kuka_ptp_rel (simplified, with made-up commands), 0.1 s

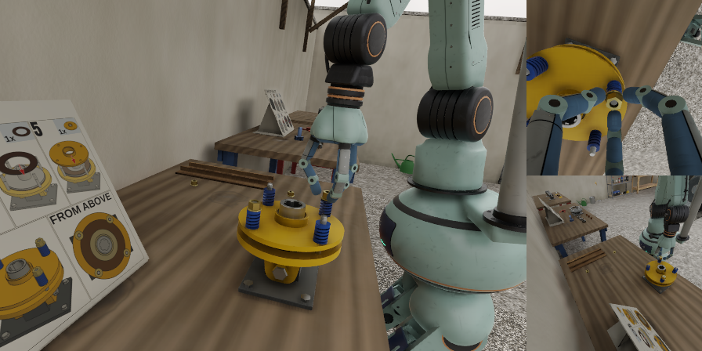R joints -48 8 130 -10 38 -113, 224 261 974, 0 -1 -100, -98 19 0, 25, tips 0 -20 147, 18 10 147, -18 11 147. Torso joints 279. Base. Camera 230 812 1145, 20 -94 -28, -97 -24 11

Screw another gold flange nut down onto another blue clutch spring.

PTP_REL {A1 -0.04, A2 -0.05, A3 0.06, A4 -0.22, A5 -0.02, A6 -2.26}
GRIP(24.6)
